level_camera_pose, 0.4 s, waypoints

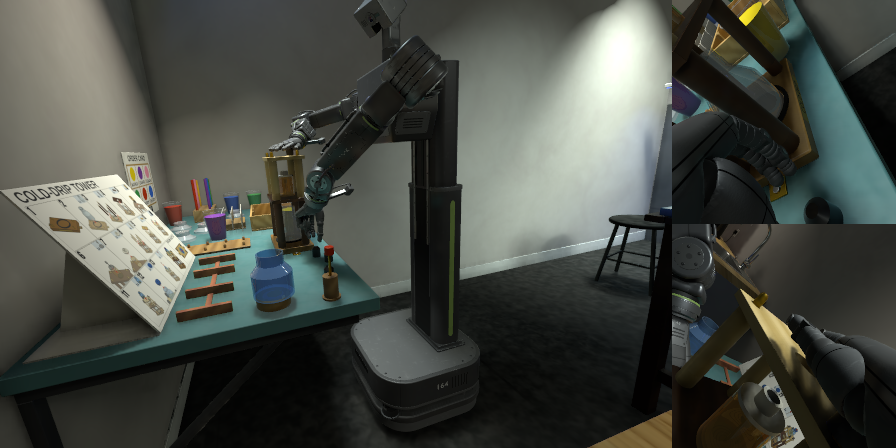R -151 39 1013, -15 89 -43, -25 -45 -86, 25, tips 47 88 62, 23 121 81, 4 129 86, -15 122 82, -33 103 71. L -76 232 830, 0 100 1, 52 1 -85, 38, tips 12 -14 104, 19 -64 105, 6 -65 105, -9 -34 55, -18 -33 50. Base. Camera 1032, -2 24 97, 100 7 0
R462510503485589457475455414025t500500500i500500500m500500500r500500500l500500500 L481558457500600501552501415038t500500500i500500500m500500500r500500500l500500500 B500500500

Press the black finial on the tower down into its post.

R462514503486588455475453415025t500500501i500501499 L481558458500600501552501415039i500499500m500499500r500500499
